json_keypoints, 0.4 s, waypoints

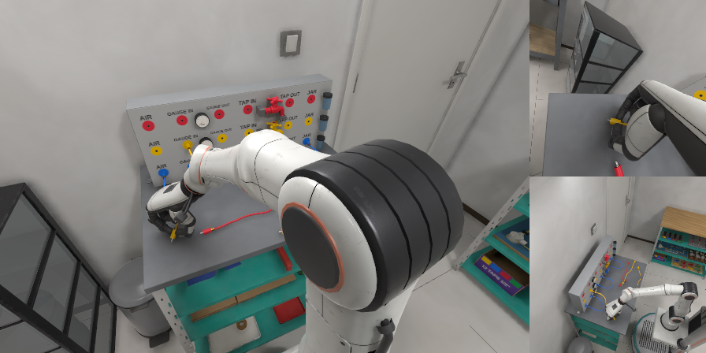R 544 176 8, 0 2 -100, 66 75 1, 0, tips 24 51 154, 26 79 156, 9 61 93, -13 57 83, -30 57 75. Base. Head -23 38. Camera 20 123 586, 72 -31 -62, -40 -92 0
{"arm": {"points": [544.7, 173.5, 127.7, 537.8, 168.2, 7.6, 550.9, 183.3, 7.8], "thumb": [24.1, 50.7, 153.9], "index": [26.0, 79.4, 155.8], "middle": [9.4, 61.4, 93.1], "ring": [-13.5, 57.3, 83.1], "little": [-30.1, 57.5, 75.1]}, "base": [0.0, 0.0, 0.000], "head": [-0.409, 0.672]}

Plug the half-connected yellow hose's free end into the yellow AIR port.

{"arm": {"points": [556.8, 186.2, 199.5, 549.9, 196.6, 79.7, 566.9, 207.8, 81.4], "thumb": [25.4, 62.0, 148.7], "index": [27.8, 69.1, 149.9], "middle": [9.4, 64.4, 88.7], "ring": [-14.7, 59.5, 80.4], "little": [-30.6, 59.3, 72.5]}, "base": [0.1, 0.0, 0.000]}
